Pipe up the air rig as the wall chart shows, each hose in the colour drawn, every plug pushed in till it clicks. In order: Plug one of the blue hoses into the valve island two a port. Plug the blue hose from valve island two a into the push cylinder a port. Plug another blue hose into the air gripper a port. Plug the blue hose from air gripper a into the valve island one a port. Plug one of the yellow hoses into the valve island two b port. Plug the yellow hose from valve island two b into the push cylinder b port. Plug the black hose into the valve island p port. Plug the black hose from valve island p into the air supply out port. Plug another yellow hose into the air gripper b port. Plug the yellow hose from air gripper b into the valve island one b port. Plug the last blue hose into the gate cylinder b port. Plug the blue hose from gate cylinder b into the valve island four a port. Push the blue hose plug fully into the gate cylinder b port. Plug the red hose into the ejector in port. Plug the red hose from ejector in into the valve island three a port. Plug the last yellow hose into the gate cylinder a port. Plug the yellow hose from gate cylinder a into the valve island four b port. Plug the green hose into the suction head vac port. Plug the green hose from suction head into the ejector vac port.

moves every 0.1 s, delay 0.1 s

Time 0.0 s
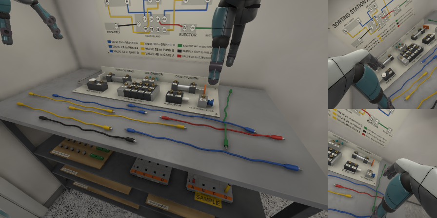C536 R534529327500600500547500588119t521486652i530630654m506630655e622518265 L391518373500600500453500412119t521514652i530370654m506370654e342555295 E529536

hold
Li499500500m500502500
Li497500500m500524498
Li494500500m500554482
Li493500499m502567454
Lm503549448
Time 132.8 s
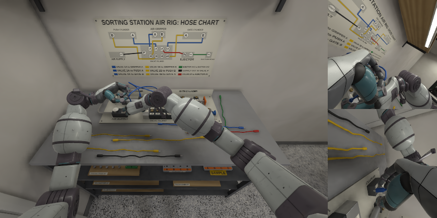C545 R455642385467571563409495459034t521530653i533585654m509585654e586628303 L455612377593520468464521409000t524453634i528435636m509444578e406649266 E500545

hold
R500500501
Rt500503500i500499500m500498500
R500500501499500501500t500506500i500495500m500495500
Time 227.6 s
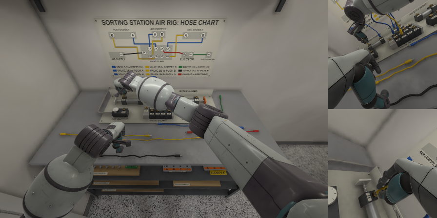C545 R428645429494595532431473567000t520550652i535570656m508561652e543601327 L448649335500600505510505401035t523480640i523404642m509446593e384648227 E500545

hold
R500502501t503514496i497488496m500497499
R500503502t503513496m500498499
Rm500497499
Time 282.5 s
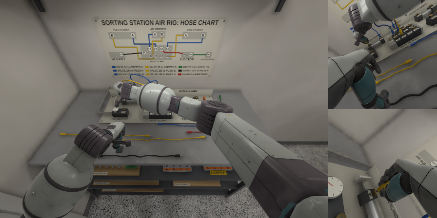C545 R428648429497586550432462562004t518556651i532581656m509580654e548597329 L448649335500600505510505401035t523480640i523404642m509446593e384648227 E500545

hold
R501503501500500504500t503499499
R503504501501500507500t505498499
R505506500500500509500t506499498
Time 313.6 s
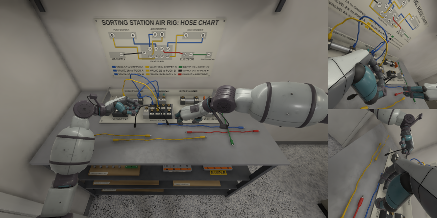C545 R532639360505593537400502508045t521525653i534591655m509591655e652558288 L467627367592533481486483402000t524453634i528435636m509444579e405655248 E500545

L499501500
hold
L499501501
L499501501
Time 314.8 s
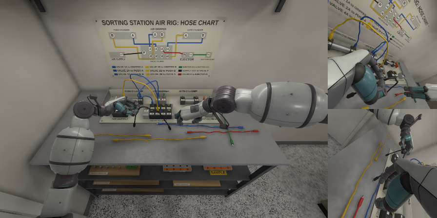C545 R532639360505593537400502508045t521525653i534591655m509591655e652558289 L467628368592534482487483402000t524453634i528435636m509444579e405655248 E500545

R489505496503498496500
R477511492507497492500
R467516489510496490500
R464517489512496489500
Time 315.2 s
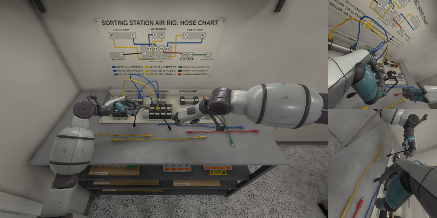C545 R528641359509591541400507506045t521525653i534591655m509591655e649560292 L467628368592534482487483402000t524453634i528435636m509444579e405655249 E500545

R464518490513496487500e467521533
R467519494513496487500
R473522505509497491500
R481525515
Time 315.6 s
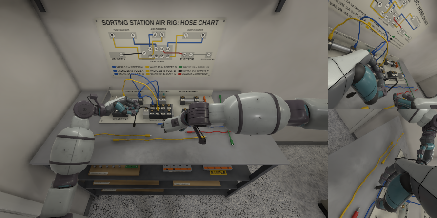C545 R515648356521580556403523503045t521525653i534591655m509591655e637569305 L467628368592534482487483402000t524453634i528435636m509444579e405655249 E500545

R489524522501499499500
R494520522
R497516518
R498511513
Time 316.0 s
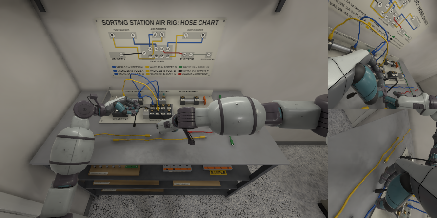C545 R509657364523577559404526503045t521525653i534591655m509591655e628575311 L467628368592534482487483402000t524453634i528435636m509444579e405655248 E500545

R499506507
hold
hold
hold
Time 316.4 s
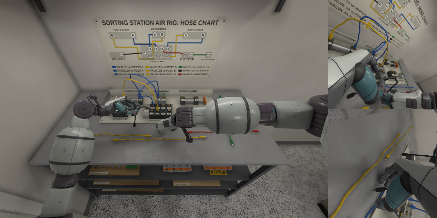C545 R509661368523577559404526503045t521525653i534591655m509591655e627576312 L467628368592534482487483402000t524453634i528435636m509444579e405655249 E500545

hold
hold
hold
R500501501501500500500t500504500i500497500m500497500
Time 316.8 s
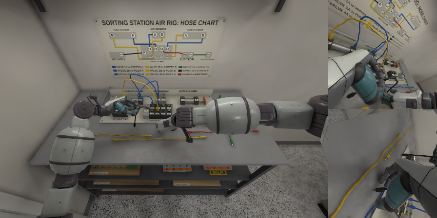C545 R508660367522577559403526503045t521525653i534591655m509591655e627576312 L467628368592534482487483402000t524453634i528435636m509444579e405655249 E500545

R500502502t500507500i500495500m500495500
Ri500495500m500495500
Rt500505500i500495500m500495500
Rt500504500i500495500m500495500
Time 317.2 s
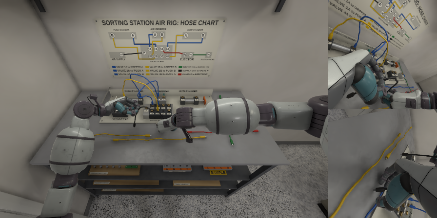C545 R508661368522577560403526503035t521531653i534586655m509586655e626577312 L467628368592534482487483402000t524453634i528435636m509444579e405655248 E500545

Rt500504500i500495500m500495500
Rt500504500i500495500m500495500
Rt500504500i500495500m500495500
Rt500505500i500495500m500495500
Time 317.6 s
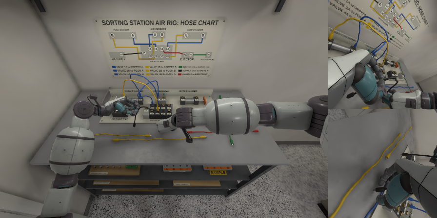C545 R508661368522577560403526503025t521535653i534580655m509581655e626577312 L467628368592534482487483402000t524453634i528435636m509444579e405655249 E500545

Rt500505500i500495500m500495500
Rt500505500i500495500m500495500
Rt500505500i500494500m500495500
Rt500505500i500494500m500495500
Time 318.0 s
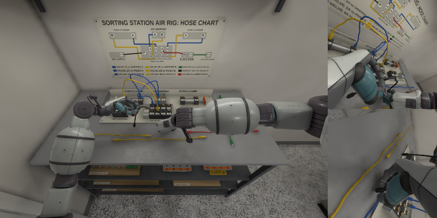C545 R508661368522577560403526503013t522541653i534574655m509574655e626577312 L467628368592534482487483402000t524453634i528435636m509444579e405655249 E500545

Rt500501500i500499500m500494500
Rm500494500
Rt500503499i499497499m500499499
Rt501511497i498492498m499498498
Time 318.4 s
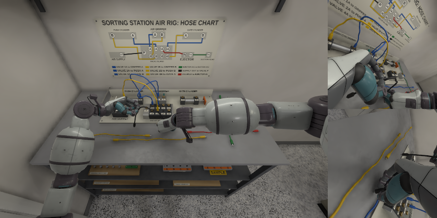C545 R508661368522577560403526503007t521543654i534572655m509568655e626577312 L467628368592534482487483402000t524453634i528435636m509444579e405655249 E500545

Rt502520494i498488496m499495496
Rt503525491i497486495m499491495
Ri497485495
Rt506521492i496484494m500496498
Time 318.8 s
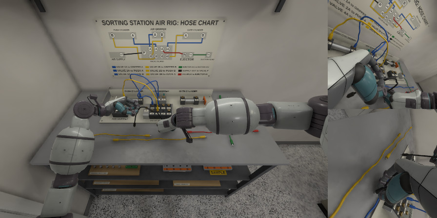C545 R508661368522577560403526503000t519548652i535572655m508563652e626577312 L467628368592534482487483402000t524453634i528435636m509444579e405655249 E500545

Rt506513496i497486495m500498500
Rt506512496
hold
hold
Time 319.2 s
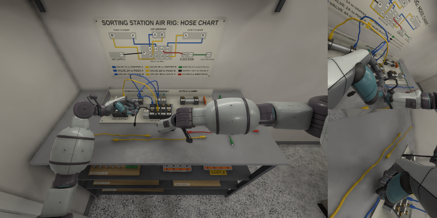C545 R508661368522577560403526503000t519548652i535572656m509563652e626577312 L467628368592534482487483402000t524453634i528435636m509444579e405655249 E500545

hold
R498485501e500490504
R495468503e500481506
R492454505t506514495e499473509
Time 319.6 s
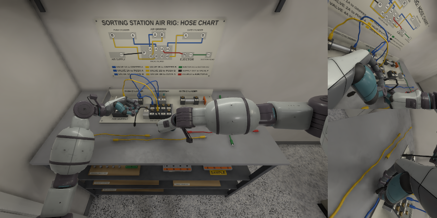C545 R508659368522577560403526503000t519548652i535572656m509562652e626575312 L467628368592534482487483402000t524453634i528435636m509444579e405655248 E500545

R489451507500501501500e496472510 L498499501501501499500
R482457510497501504500 L490497510504503498500
R476466515494500508500t506517494i496485494m500497498 L481491521507505495500
R472480519491499512500t507518494i496484494 L472488531509507493500
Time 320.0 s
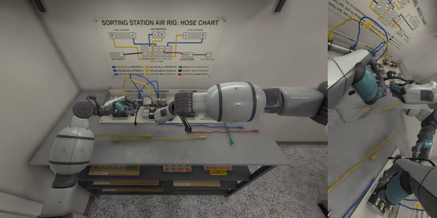C545 R503640370521578559403523503000t519548652i535572656m509562652e625565316 L465627369592533481485485402000t524453634i528435636m509444579e405655250 E500545

R470489522489499515500t507519494 L468487536511508492500e503487539
R468494523488499516500t507520493i497483493m499496498 L466484539512508492500
R466494523489499517500 L468484537512508492500
R468498522489499517500 L471487533511508493500
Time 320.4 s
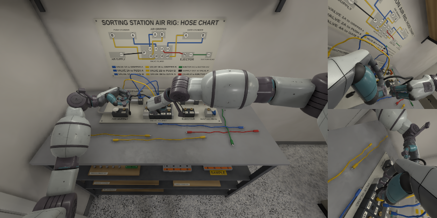C545 R490634378504588547400505500000t519548652i534572656m509562651e620563320 L453621382593526475474502404000t524453634i528435636m509444579e405650265 E500545

R472500524489499516500 L475489528509507494500
R475504530491499514500t505522492i496485495 L480490522507505495500
R479509534494500511500 L485493516505503496500
R486514535497500506500e476520509 L492496509503502498500
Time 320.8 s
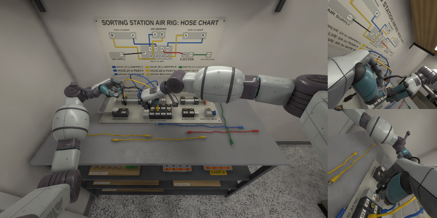C545 R477634387484593533401484499000t519548652i535571655m508561651e612568324 L442616394593521469465518408000t524453634i528435636m509444579e405641281 E500545

R493516534e478516508
R497514529e482513505
R499512520e487512503
R501505511e494505501
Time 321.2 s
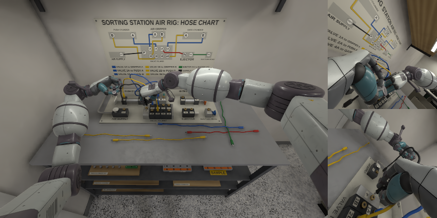C545 R473640401479593529402479500000t519549652i535572656m508562651e603575326 L440615396592520468464521409000t524453634i528435636m509444579e405639284 E500545

R502504504
hold
R500501500
hold
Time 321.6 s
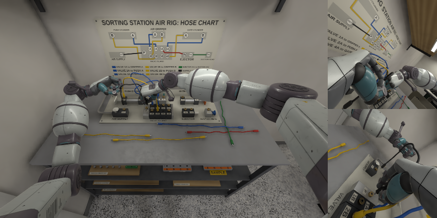C545 R473641404479593530402479500000t519549652i535572656m508562651e601577327 L440614396592520468464521409000t524453634i528435636m509444579e405639285 E500545

hold
hold
L501500500
hold
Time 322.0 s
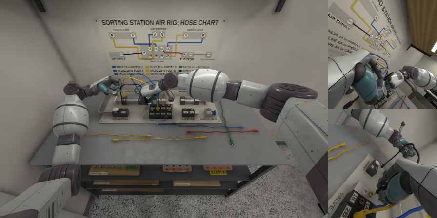C545 R473642404480593530402479500000t519549652i535572656m508562651e601577327 L440615396592520468464521409000t524453634i528435636m509444579e405639284 E500545

hold
hold
hold
hold
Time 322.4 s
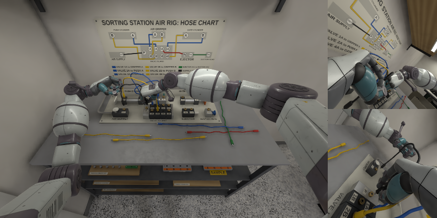C545 R473642404480593530402479500000t519549652i535572656m508562651e601577327 L440615396592520468464521409000t524453634i528435636m509444579e405639284 E500545

hold
hold
hold
hold
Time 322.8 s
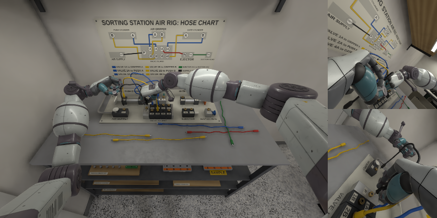C545 R473642404480593530402479500000t519549652i535572656m508562651e601577327 L440615396592520468464521409000t524453634i528435636m509444579e405639284 E500545

R500501500500500502500
R502503499500500505500
R503506498501500507500
R504506499501500508500
R503506498501500508500
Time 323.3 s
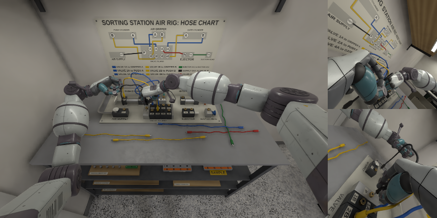C545 R473643404475592531404473500000t519549652i535572656m508562651e603581325 L440615396592520468464521409000t524453634i528435636m509444579e405639284 E500545

R503507498501500508500
R502506499501500507500
R500505501
R498502503
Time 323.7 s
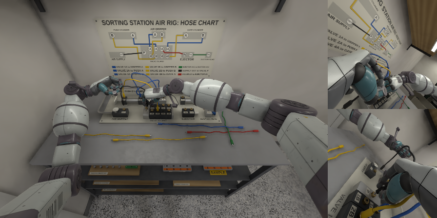C545 R474645403465588532407464499000t519549652i535572656m508562651e605590320 L440615396592520468464521409000t524453634i528435636m509444579e405639284 E500545

R497503502
R498503502
R498503502 L500500500
R498502502
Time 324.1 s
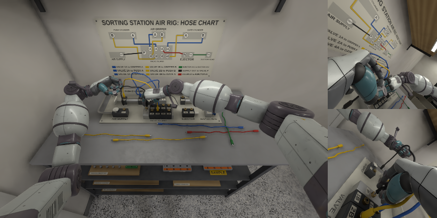C545 R473646404465588532407463499000t519549652i535572656m508562651e604591320 L440615396592520468464521409000t524453634i528435636m509444579e405639284 E500545

R497502502
R497502502
R501500500
R502500499
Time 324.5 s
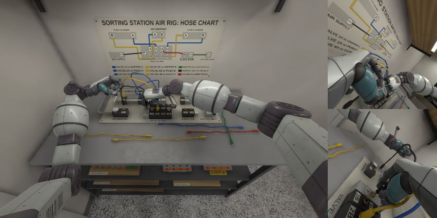C545 R472646405465588532407463499000t519549652i535572656m508562651e603592321 L440614396592520468464521409000t524453634i528435636m509444579e405639285 E500545

hold
hold
hold
hold
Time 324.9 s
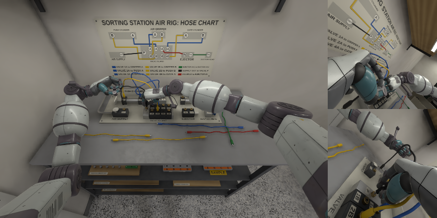C545 R473646404465588532407463499000t519549652i535572656m508562651e604591320 L440615396592520468464521409000t524453634i528435636m509444579e405639284 E500545

R499501501
R498502501
R498503501
R499504501
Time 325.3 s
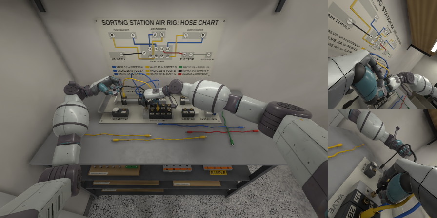C545 R472646404465588532407463499000t519549652i535572656m508562651e603592321 L440614396592520468464521409000t524453634i528435636m509444579e405639285 E500545

R500505500
R500507500
hold
R500507500
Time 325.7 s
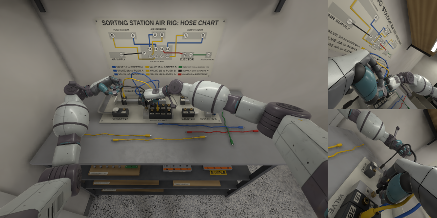C545 R472647405464588532407463499000t518550652i535572656m508562651e603592321 L440615396592520468464521409000t524453634i528435636m509444579e405639285 E500545

hold
hold
R500503501
R500499501
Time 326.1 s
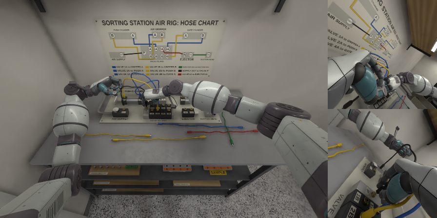C545 R472647405464588532407462499000t518550652i535572656m508562652e603592321 L440615396592520468464521409000t524453634i528435636m509444579e405639285 E500545

R499499501
R498499502
R498501501
R499503501
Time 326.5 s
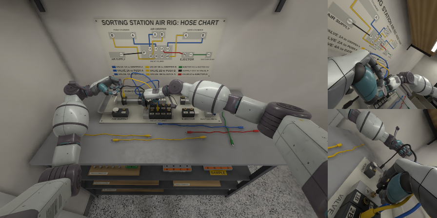C545 R472646404464588532407463499000t518550652i535572656m508562652e603592320 L440614396592520468464521409000t524453634i528435636m509444579e405639284 E500545

R500505500
R501506500
hold
hold
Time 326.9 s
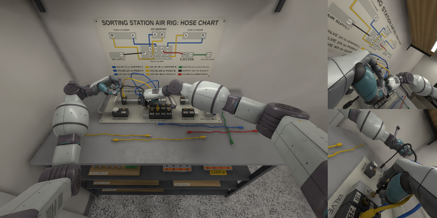C545 R472647405464588532407463499000t518550652i535572656m508562652e602593321 L440614396592520468464521409000t524453634i528435636m509444579e405639285 E500545

hold
hold
R502505499503499505500t506526489i495480492m499492496
R503507498506499509500t507528488m499491496
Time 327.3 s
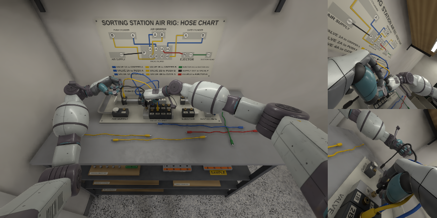C545 R472647405464587533407462499000t518550652i535572656m508562652e603593320 L440615396592520468464521409000t524453634i528435636m509444579e405639285 E500545

R504509498504500508500t507528488
R503510500500500505500i495480492
R501511502
R501514502498500502500
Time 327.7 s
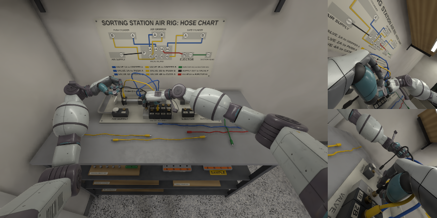C545 R473648405456582536411454497000t518551652i535572656m507562652e604602316 L440614396592521468464521409000t524453634i528435636m509444579e405639285 E500545

R501515501498500502500
R501517501498499502500
hold
hold
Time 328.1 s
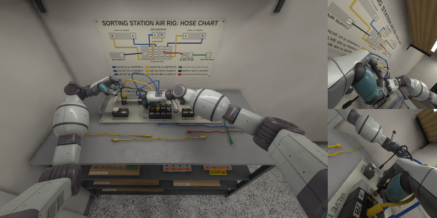C545 R473650405454582534412452497000t517551651i535572656m507562652e603605315 L440615397592521468464521409000t524453634i528435636m509444579e405639285 E500545

R500511501499500501500
hold
hold
hold
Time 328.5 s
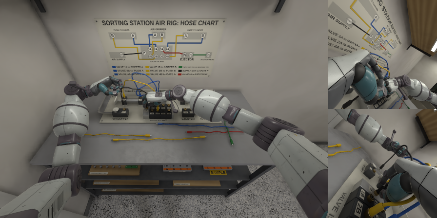C545 R473650405455583533412452498000t517552651i535572656m507562652e602605315 L440615396592520468464521409000t524453634i528435636m509444579e405639285 E500545

hold
hold
hold
hold
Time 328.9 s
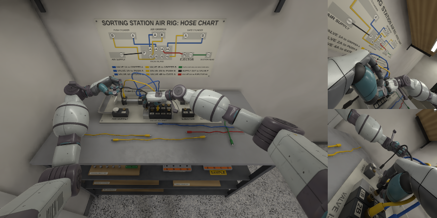C545 R473650405455583533412452498000t517552651i535572656m507562652e602605315 L440615396592520468464521409000t524453634i528435636m509444579e405639285 E500545

hold
hold
hold
R501505501e500502499 L500501498
